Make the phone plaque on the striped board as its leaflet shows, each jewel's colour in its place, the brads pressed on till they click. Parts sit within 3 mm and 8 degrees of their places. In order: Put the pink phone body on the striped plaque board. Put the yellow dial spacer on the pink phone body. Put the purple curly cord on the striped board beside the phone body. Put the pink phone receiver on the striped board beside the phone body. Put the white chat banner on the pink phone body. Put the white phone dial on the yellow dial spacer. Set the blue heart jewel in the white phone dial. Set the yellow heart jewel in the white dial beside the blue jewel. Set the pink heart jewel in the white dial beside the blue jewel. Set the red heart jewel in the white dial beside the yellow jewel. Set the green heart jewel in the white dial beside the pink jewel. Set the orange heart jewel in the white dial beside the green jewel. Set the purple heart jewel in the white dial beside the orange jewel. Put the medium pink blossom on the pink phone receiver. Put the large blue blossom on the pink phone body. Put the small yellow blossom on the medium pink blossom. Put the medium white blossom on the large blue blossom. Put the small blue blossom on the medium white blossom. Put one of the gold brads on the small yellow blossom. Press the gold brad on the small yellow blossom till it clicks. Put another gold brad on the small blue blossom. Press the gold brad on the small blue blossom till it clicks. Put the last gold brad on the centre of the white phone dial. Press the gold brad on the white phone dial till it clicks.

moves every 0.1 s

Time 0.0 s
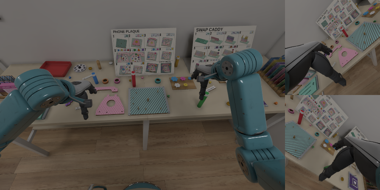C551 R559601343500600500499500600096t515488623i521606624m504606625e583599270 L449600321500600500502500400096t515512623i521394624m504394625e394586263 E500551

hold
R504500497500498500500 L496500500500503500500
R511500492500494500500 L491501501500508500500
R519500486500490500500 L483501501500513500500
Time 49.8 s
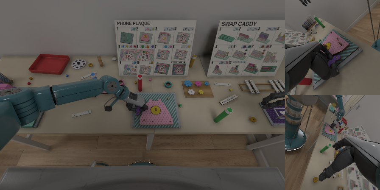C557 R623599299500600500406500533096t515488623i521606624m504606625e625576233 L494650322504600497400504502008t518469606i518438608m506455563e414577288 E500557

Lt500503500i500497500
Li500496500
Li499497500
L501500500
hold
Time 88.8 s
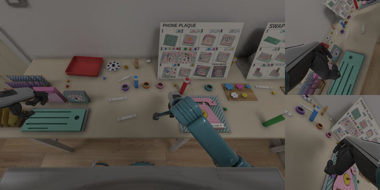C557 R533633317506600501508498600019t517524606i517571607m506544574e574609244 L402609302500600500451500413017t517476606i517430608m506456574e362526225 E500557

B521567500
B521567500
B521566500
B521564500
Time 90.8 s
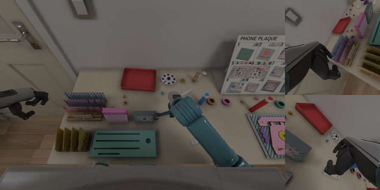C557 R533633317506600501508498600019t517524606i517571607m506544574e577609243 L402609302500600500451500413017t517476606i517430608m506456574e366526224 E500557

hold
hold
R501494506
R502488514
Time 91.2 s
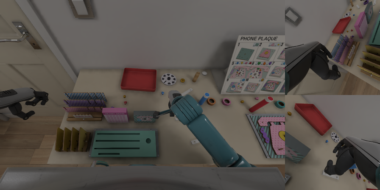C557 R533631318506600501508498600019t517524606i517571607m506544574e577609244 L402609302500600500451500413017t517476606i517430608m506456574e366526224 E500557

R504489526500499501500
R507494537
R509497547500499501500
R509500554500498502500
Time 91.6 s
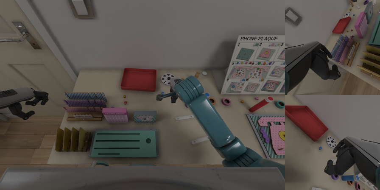C557 R536629335505600501506499600019t517524606i517571607m506544574e575606255 L402609302500600500451500413017t517476606i517430608m506456574e366526224 E500557

R510503557500498502500
R510505558500499502500
R510507558500499502500
R509509556501498502500e499477538
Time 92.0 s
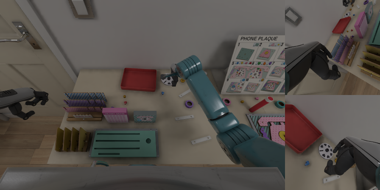C557 R539631360502600499504501600019t517524606i517571607m506544574e572600271 L402609302500600500451500413017t517476606i517430608m506456574e366526224 E500557

R509512548e503475534
R509515539501499501500e498479527
R506518527
R502518515
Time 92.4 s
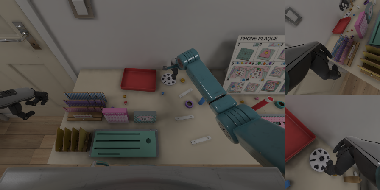C557 R542638375500600500503500600019t517524606i517571607m506544574e571591283 L402609302500600500451500413017t517476606i517430608m506456574e366526224 E500557

R501512506
hold
hold
hold
R495507500
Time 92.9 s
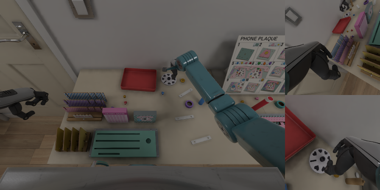C557 R542640375501600500503500600019t517524606i517571607m506544574e570590284 L403609302500600500451500413017t517476606i517430608m506456574e366526224 E500557

R492515499
R494518499
R498517500
R499515500
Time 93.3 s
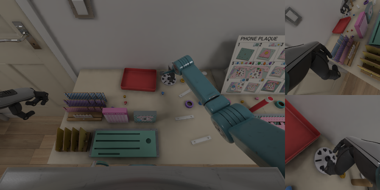C557 R540646375501600500503500600019t517524606i517571607m506544574e567591284 L403609302500600500451500413017t517476606i517430608m506456574e366526224 E500557

R500512499
R500509500
R500506500
R500503500
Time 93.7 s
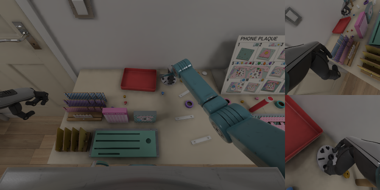C557 R540650375501600500503500600019t517524606i517571607m506544574e566591284 L402609302500600500451500413017t517476606i517430608m506456574e366526224 E500557

R500502500
hold
hold
Rt500503500i500498500
Rt500505500i500495500
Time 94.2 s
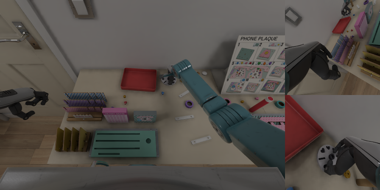C557 R540651375501600500503500600018t517524606i517570607m506544574e566591284 L402609302500600500451500413017t517476606i517430608m506456574e366526224 E500557

hold
Ri501495500
Ri501495500
Rt501501500i501495500
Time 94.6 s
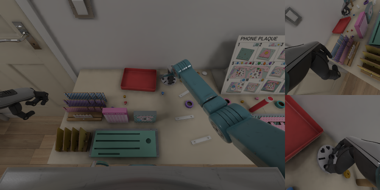C557 R540651375501600500503500600011t517529606i518564608m506544574e566591284 L402609302500600500451500413017t517476606i517430608m506456574e366526224 E500557

Rt500502500i500495500
Rt500503500i500495500
Rt500501500i499500500
Rt501505497i501495497m500500499
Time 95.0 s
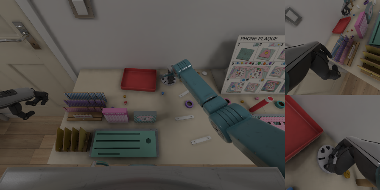C557 R540651375501600500503500600008t517530607i518561608m506544574e566591284 L403609302500600500451500413017t517476606i517430608m506456574e366526224 E500557

Rt501510495i502490494m500500497
Rt502514493i503486492
Rt501513494m500500497
Rt501515493i503484492m500500497
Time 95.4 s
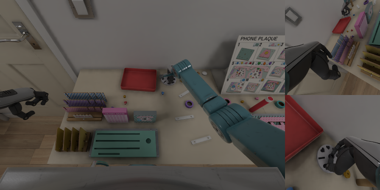C557 R540651375501600500503500600006t518532606i519561608m506544571e566591284 L403609302500600500451500413017t517476606i517430608m506456574e366526224 E500557

Rm500500497
Rm500500497
Rm500500497
R500500500t501513493i503486492m500500497
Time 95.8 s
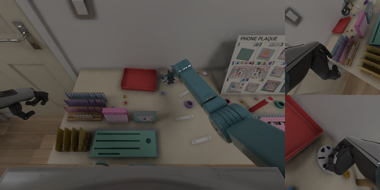C557 R540651375500600500503500600006t518532607i518560608m506544567e566591284 L402609302500600500451500413017t517476606i517430608m506456574e366526224 E500557

R500496500t501508496i502490495m500500497
R500490499t500506497i501492496m500500497
R500481497500498500500
R499474495500495500500m500501498
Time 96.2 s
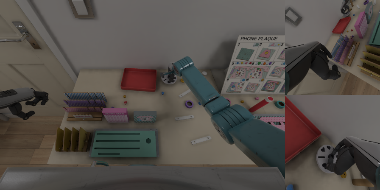C557 R540645374501600501501499600006t518532607i518560608m506544563e567591283 L403609302500600500451500413017t517476606i517430608m506456574e366526224 E500557

R499471488500489500500
R498472481500483500500t500508496i502491495
R497475475499477500500t500509495i502489494
R496479471499474500500t500511495i502488493
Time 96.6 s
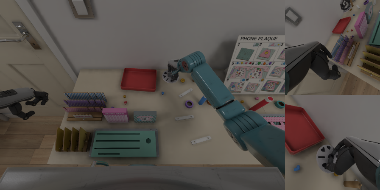C557 R539633366501600501474499597006t518532607i518560608m506545563e577593279 L402609302500600500451500413017t517476606i517430608m506456574e366526224 E500557

R497482470500473500500t501512494i503486492
R497484470500473500500t501514493i503485491
R496484470499473500500t501515492i503484490
R496485470499473501500
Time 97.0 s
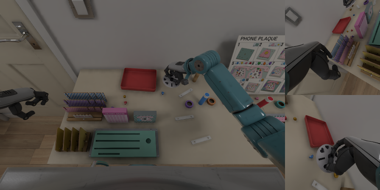C557 R537626353501600502439499579006t517532607i522560609m506545563e588592274 L402609302500600500451500413017t517476606i517430608m506456574e366526224 E500557

R497484470499473501500
R497483471499473500500
R497483474499476500500
R498483479500480500500
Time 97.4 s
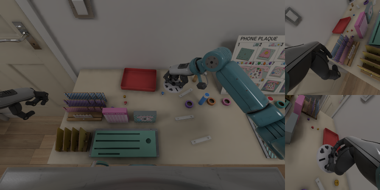C557 R536619341500600502415499552005t517532606i521560609m506545563e596589273 L402609302500600500451500413017t517476606i517430608m506456574e366526224 E500557

R498483485500485501500
R499485490499490501500
R499491495
hold
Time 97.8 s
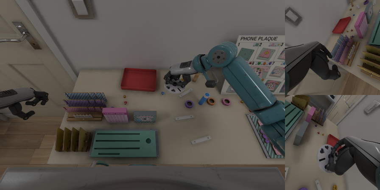C557 R536614338499600502409499541005t517532606i521560609m506545563e599586274 L402609302500600500451500413017t517476606i517430608m506456574e366526224 E500557

hold
Rt504514493
hold
B499496500
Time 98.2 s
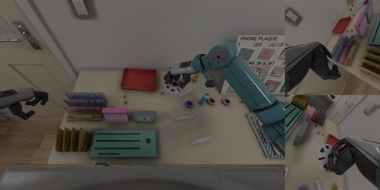C557 R536614338499600501409499541006t518532607i521560609m506545563e598586274 L403609302500600500451500413017t517476606i517430608m506456574e366526224 E500557

B496490500
B494482500
B492475500
B489469499
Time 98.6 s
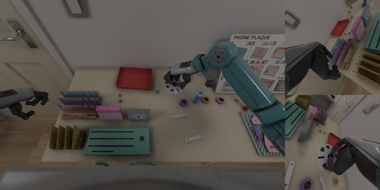C557 R536614338499600501409499541006t519532607i521560609m506545563e597586274 L403609302500600500451500413017t517476606i517430608m506456574e364526224 E500557

R501500500 B487463499
B485457499
B484452500
B482447500
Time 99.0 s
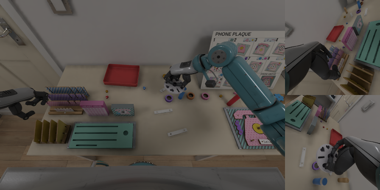C557 R536614338499600501409499541006t519532607i521560609m506545563e596586275 L403609302500600500451500413017t517476606i517430608m506456574e363526225 E500557

B480443499
B479440499
B479438499
B478435499
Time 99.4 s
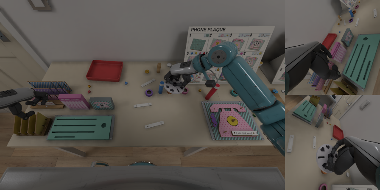C557 R536614338499600501409499541006t519532607i521560609m506545563e595586275 L403609302500600500451500413017t517476606i517430608m506456574e362526225 E500557

B477434499
B477434499
B477434499
B478435499
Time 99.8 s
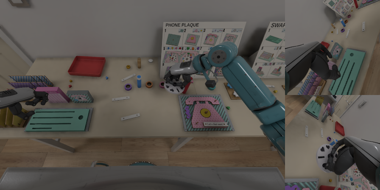C557 R536614338499600501409499541006t519532607i521560609m506545563e595586275 L403609302500600500451500413017t517476606i517430608m506456574e362526225 E500557

B479437499
B479440499
B480443499
B482447499
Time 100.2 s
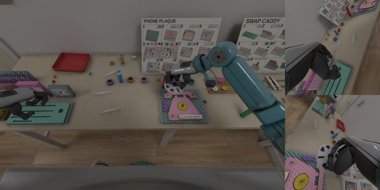C557 R536614338499600501409499541006t519532607i521560609m506545563e595586275 L402609302500600500451500413017t517476606i517430608m506456574e363526225 E500557

B484452500
B485458500
B487463499
B489469499
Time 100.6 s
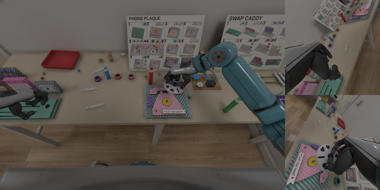C557 R536614338499600501409499541006t519532607i521560609m506545563e597586275 L402609302500600500451500413017t517476606i517430608m506456574e364526225 E500557

B492475500
B494482500
B497490500
Rt502514493i500484489
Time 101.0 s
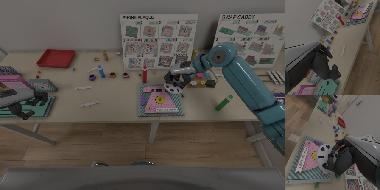C557 R536614338499600501409499541006t520532607i521560609m506545563e598586274 L402608302500600500451500413017t517476606i517430608m506456574e365526224 E500557

hold
hold
hold
hold
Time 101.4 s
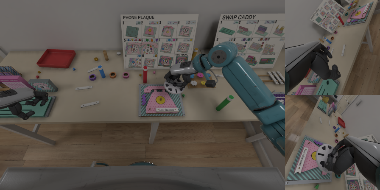C557 R536614338499600501409499541006t522532607i519560608m506545563e598586274 L402609302500600500451500413017t517476606i517430608m506456574e366526224 E500557

hold
R499501500
R497506500500496500500
R494512500500492500500
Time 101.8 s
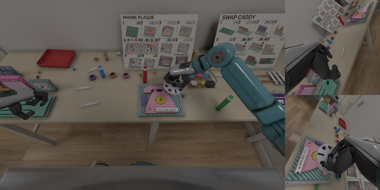C557 R535616338499600501407499538006t522532607i519560608m506545563e598587274 L402609302500600500451500413017t517476606i517430608m506456574e366526224 E500557

R490516500500488500500
R486520499500484500500
R483524499500480500500
R481527500500478500500
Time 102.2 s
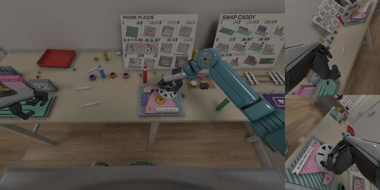C557 R529625337499600501401499513006t522532607i519560608m506545563e593587277 L402609302500600500451500413017t517476606i517430608m506456574e366526224 E500557

R482527500501480500500
R486526500501484500500t498514493
R491524499500489500500
R495521499500494500500
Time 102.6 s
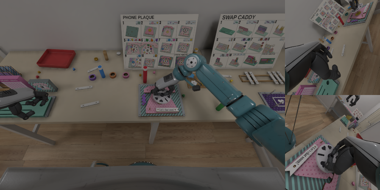C557 R523636337499600501400499492006t521532607i519560608m506545563e584588281 L402609302500600500451500413017t517476606i517430608m506456574e366526224 E500557

R498512500
hold
hold
R500500501502494500500
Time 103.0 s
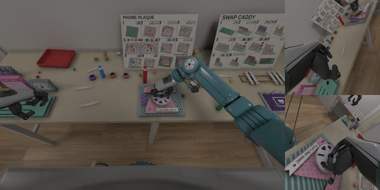C557 R523638337499600501400499490006t521532607i519560608m506545563e583589281 L402609302500600500451500413017t517476606i517430608m506456574e366526224 E500557

R500500501504489500500
R499500501504487500500
R499500501504488500500
R500500501502492500500
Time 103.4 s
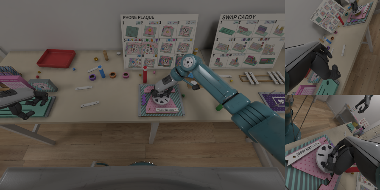C557 R523638338498600507404500473006t521532607i519560608m506545563e582587283 L402609302500600500451500413017t517476606i517430608m506456574e366526224 E500557

hold
hold
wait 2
R500502500
R500504500
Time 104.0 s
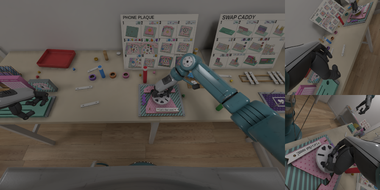C557 R523638338498600507404500472006t521532607i519560608m506545563e581587284 L402609302500600500451500413017t517476606i517430608m506456574e366526224 E500557

R500505500
R500505500
R500504500
R500504500
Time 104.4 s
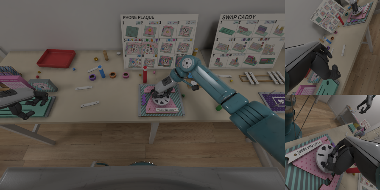C557 R523641338497600507404499472006t521532607i519560608m506545563e581588284 L402609302500600500451500413017t517476606i517430608m506456574e366526224 E500557

R500505500t498514494i503484489
R500505500
R500504500
R500504500
